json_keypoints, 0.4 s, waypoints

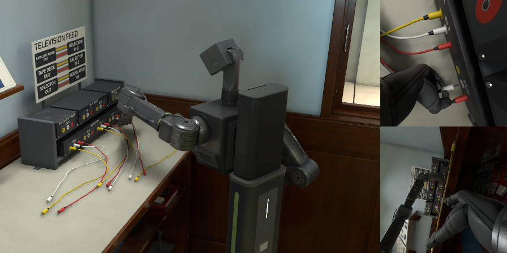R 245 -116 -5, 2 86 50, 98 8 -18, 81, tips 13 -11 103, 18 89 104, 4 90 105, -10 90 102, -23 87 86. L 720 25 45, 77 -40 -50, 31 -44 84, 2, tips 14 -28 90, 15 -47 92, 5 -37 57, -8 -35 50, -18 -34 45. Base. Camera -1156 1343 892, 68 -64 -36, -68 -73 3
{"right": {"points": [242.3, -219.9, -65.5, 195.2, -120.5, 4.0, 293.8, -112.1, -14.0], "thumb": [12.6, -10.5, 103.2], "index": [17.7, 89.1, 104.2], "middle": [3.9, 90.0, 105.4], "ring": [-10.5, 90.2, 102.1], "little": [-23.4, 87.0, 86.2]}, "left": {"points": [628.0, 73.1, 104.9, 723.9, 20.5, 54.3, 717.1, 30.1, 36.0], "thumb": [14.2, -27.5, 90.4], "index": [15.4, -46.8, 91.8], "middle": [5.3, -36.9, 56.5], "ring": [-8.0, -34.6, 49.9], "little": [-18.0, -33.5, 45.4]}, "base": [0.0, 0.0, 0.000]}

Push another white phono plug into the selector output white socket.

{"right": {"points": [242.4, -219.8, -65.5, 195.2, -120.4, 4.0, 293.8, -112.0, -14.0], "thumb": [12.5, -10.3, 103.3], "index": [17.8, 89.0, 104.3], "middle": [3.3, 89.6, 105.3], "ring": [-10.6, 89.9, 102.2], "little": [-23.7, 88.4, 85.9]}, "left": {"points": [636.1, 78.0, 104.5, 731.8, 25.8, 53.3, 725.5, 34.6, 36.4], "thumb": [14.7, -30.7, 89.2], "index": [15.7, -43.5, 89.9], "middle": [5.3, -37.0, 56.3], "ring": [-8.1, -34.8, 49.7], "little": [-17.3, -34.2, 44.9]}, "base": [0.1, 0.0, 0.000]}
